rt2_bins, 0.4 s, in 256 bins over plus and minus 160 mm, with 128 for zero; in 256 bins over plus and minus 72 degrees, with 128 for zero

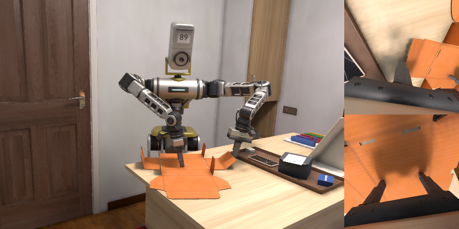R 468 -11 16, 0 20 -98, -100 0 0, 89. L 466 249 51, 1 -20 -98, 1 -98 20, 0. Base. Camera 1751 -173 507, -98 8 -20, 8 100 4

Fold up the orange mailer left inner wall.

0 128 128 128 128 128 128 48 128 96 135 101 128 128 255 128 128 128
